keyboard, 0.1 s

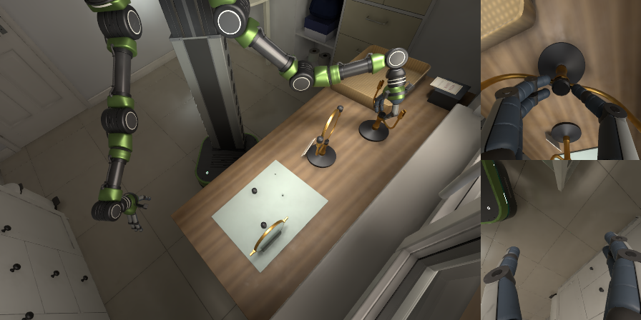R -579 955 370, 0 100 0, -11 0 -99, 126, tips 0 -75 146, 12 74 147, -12 74 147. L 525 819 728, 0 100 1, 26 1 -97, 32, tips 0 25 145, 12 -24 147, -12 -24 146. Base. Camera 946, -11 83 54, 99 13 0

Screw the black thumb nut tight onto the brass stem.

-
